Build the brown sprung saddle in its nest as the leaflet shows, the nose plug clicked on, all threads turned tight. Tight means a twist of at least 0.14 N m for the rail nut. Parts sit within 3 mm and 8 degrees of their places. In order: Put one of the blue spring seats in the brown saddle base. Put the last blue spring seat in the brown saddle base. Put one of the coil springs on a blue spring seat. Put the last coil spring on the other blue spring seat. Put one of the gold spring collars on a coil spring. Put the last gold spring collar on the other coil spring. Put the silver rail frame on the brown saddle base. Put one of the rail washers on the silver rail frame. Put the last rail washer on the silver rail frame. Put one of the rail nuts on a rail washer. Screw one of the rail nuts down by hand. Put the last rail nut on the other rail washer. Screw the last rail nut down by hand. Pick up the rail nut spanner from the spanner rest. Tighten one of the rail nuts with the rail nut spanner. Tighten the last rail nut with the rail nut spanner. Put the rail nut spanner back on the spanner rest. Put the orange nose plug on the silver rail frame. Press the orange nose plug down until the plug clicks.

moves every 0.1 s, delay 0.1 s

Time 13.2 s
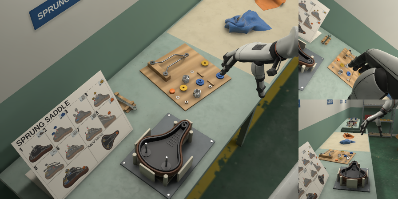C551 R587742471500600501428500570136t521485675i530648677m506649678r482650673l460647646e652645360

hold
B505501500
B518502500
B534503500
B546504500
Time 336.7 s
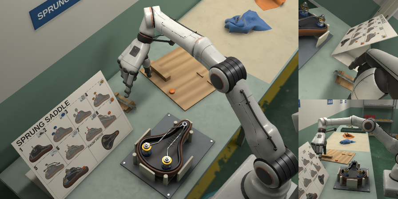C551 R490789511502600499434500425096t521487676i523647677m508562610r486557594l470556584e568720457

hold
R504500500500502500500t500507501i499494501
R511500501500505500500t500512502i499489502
R516500502500510501500t500515501i500489501
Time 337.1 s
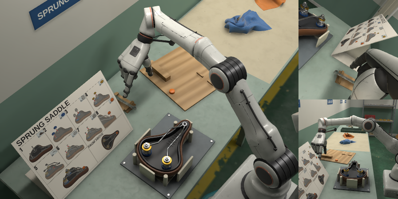C551 R491789511502600499433500426092t521489676i521643678m508561606r486557594l470556584e570718456

R515499502500514501500t500512500i500489500
R514500502500516501500t500510500i500489500
R513500502500517501500t500511500i500489500
R513500502500517501500t500512500i500488500
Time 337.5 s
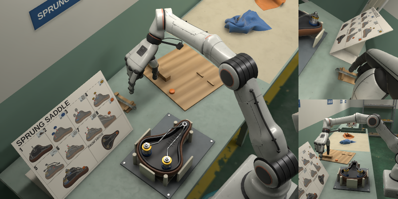C551 R497790512500600498418499442069t521505677i521628678m508561606r486557594l470556584e578708450

R513499502500517500500t500510500i500489500
R513500502501517500500t500509500i500489496
R512500502501517501500t500509495i500488488
R512500501501517501500t500509489i502488480
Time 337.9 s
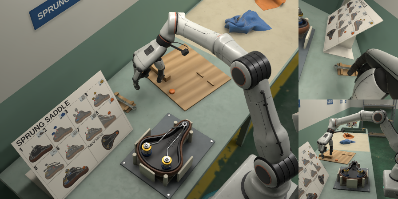C551 R502790513500600497406499466047t521518677i521612676m508561606r486557594l470556584e584701444

R512499501501517501500t501509484i502489484
R513499502501517500500t500504490i502490491
R513500502501517500500t501505490i501497498
R512500501501517500500t501506493i500497500
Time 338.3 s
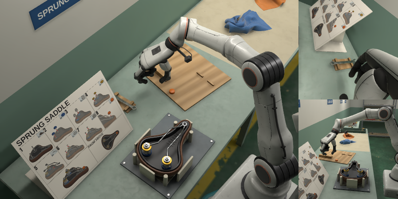C551 R507790514498600498401498489030t522528662i524598657m508561606r486557594l470556584e589696438

R512500501501517501500t501505494i500498500
R512500502501517501500
R513500502501517500500t500502499
R512500501501517500500t500502500
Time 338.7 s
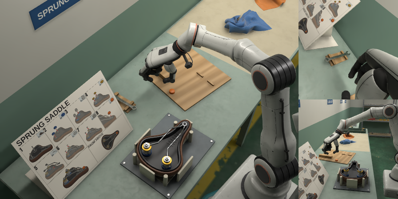C551 R512791515497600499402497519023t523534654i524595657m508561606r486557594l470556584e595691429

R512500501501517500500i500498499
R512500501501517500500t501504499i501495498m500501498r500500498l500500499
R512499502502517499500t501501500i500499500m500501500r499500500l500500501
R512500502502517499500t501503499i501497499m500500499r500500499l500500499
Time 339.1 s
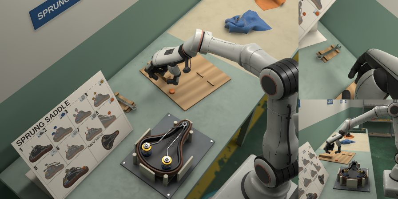C551 R517791516496600500410496544019t524537654i524593656m508562604r486557593l470556584e598688421

R512501501501517499500t500501501i499502501m500500501r500500501l500500501
R515503502501516499500i500501500
R519505503501513500500
R519509503501509500500
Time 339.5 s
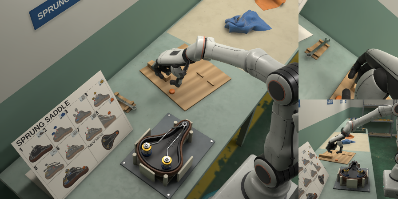C551 R522792517497600502422496563018t524538655i524594656m508562605r486557594l470556585e601687417

R513512502
R507511501
hold
hold
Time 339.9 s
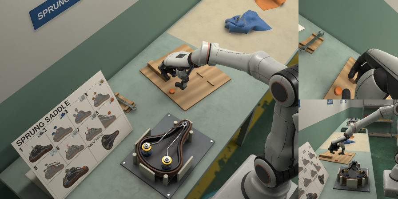C551 R528797518497600503428496569018t524538655i525594656m508562605r486557594l469556585e602687416

hold
R500505499
R500511499
R500518499
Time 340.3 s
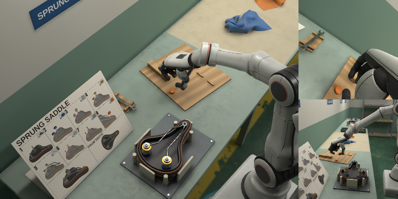C551 R528798518497600503427496569018t524538655i525594656m508562605r486557594l469556585e601687417

R500522499
R500523499
R500520499500500500500
R501515499
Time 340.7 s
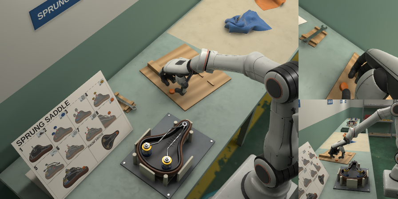C551 R528807518497600503427496569018t524538655i525594656m508562605r486557594l469556585e599688420

R501509500
R501504500
hold
hold
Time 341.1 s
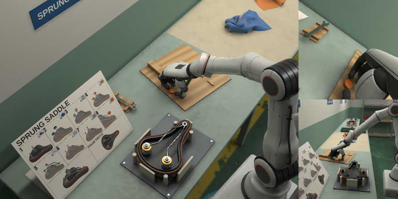C551 R528812518497600503427496569018t524538655i525594656m508562605r486557594l469556585e598689423

Rt501503500i500498500
R500499499t500505500i500495500
Rt500505500
Rt500503500i500495500
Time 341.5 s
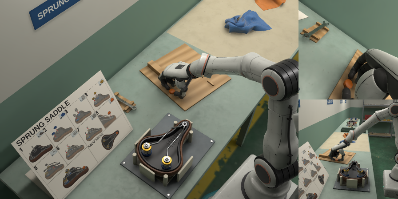C551 R528812518497600503427496569012t524543655i525591656m509562605r486557594l469556585e598689423

Ri500495500
Rt500502500i500495500
Rt500498499i500499499
Rt501501498i501498498m500500499r500500498l501500498
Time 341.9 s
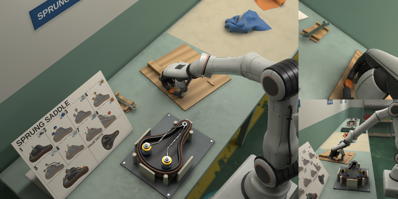C551 R528812518497600503427496569010t524543655i525588657m509561605r486557594l469556585e598689423

Rt501504497i501495497m500500496r500500496l501500496
Rt501507498i501494498m500500495r500500496
Rm500500495r500500496l501501496
Rt500507498i501494498m500500496r500500496l501501496
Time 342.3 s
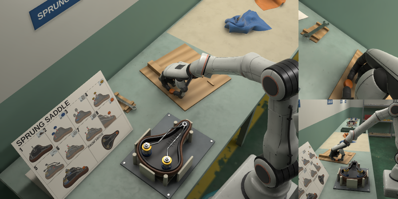C551 R528812518497600503427496569008t525544654i525587656m509562600r486557590l470556581e598689423

Ri501493497m500500496r500500496
Rm500500496r500501496l500501497
Rm500500496r500501496l500501497
R501498500m500500496r500501496l500501497
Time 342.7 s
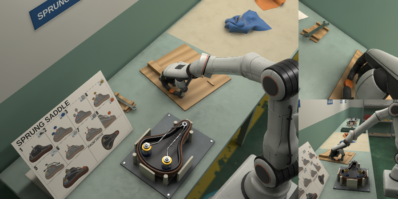C551 R528812518497600503427496569008t524545654i525586656m509562594r486557584l470558576e598689423

R501492500m501501496r499501496l500501497
R500484499
R501474497m500502498r499502498l500501498
R502466494500498500500
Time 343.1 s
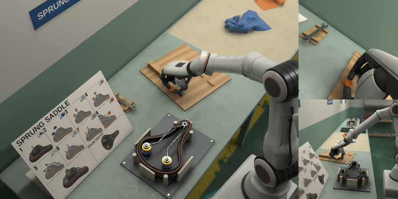C551 R528805518497600503427496569008t524545654i525586656m509563590r486559581l469559573e600688419

R503462484500493500500
R504463473499488500500m500500499r500502499
R506469462499484500500
R508476456499482500500
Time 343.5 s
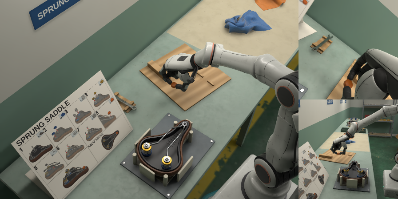C551 R530790507497600503417495556009t524545654i525586656m509564589r486561580l469559572e607685407

R508480453499481500500
R507481452499481500500
R507482453498482500500
R507482453498482499500
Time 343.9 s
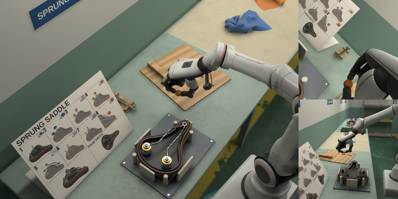C551 R532781487496600503405495532009t524545654i525586656m509564589r486561579l469559572e614686392

R507482453498481499500
R507484453497482500500
R507494454497483500500
R506507459498485499500
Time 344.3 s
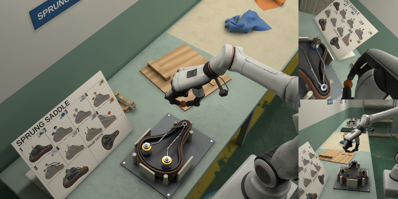C551 R535775469495600502401495509009t524545654i525586656m509564589r486561579l469559572e620687383

R504520472498490499500
R502527487498495500500
R500525496
R500517499
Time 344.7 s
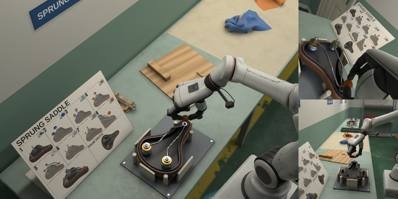C551 R536785459496600501400496496009t524545654i525586656m509564589r486561579l469559572e622688381

R500507500
hold
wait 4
R500500501
hold
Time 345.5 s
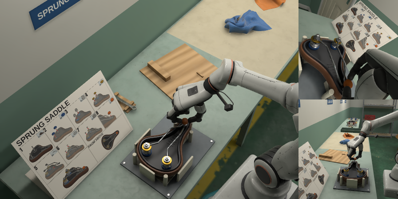C551 R536787458496600500400496496009t524545654i525586656m509564589r486561579l469559572e621688382

hold
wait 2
R501500501
R501501501
R501503501
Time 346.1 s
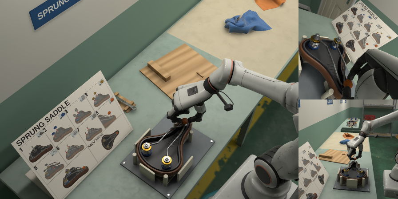C551 R536787459496600500400496496009t524545654i525586656m509564589r486561579l469559572e621688382

R501504500
R500504500
R500504500
R500505500
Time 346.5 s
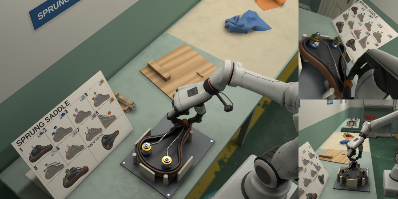C551 R536789459496600500400496496009t524545654i525586656m509564589r486561579l469559572e620687383

R501504500
Rt501506498
hold
hold
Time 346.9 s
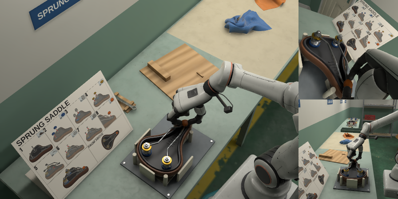C551 R536791459496600500400496497009t524545654i525586656m509564589r486561579l469559572e620687383

Rt501503499i501496499
Rt499500500i500499500
R500499500t500499500i500501500
Rt500498500i500502500
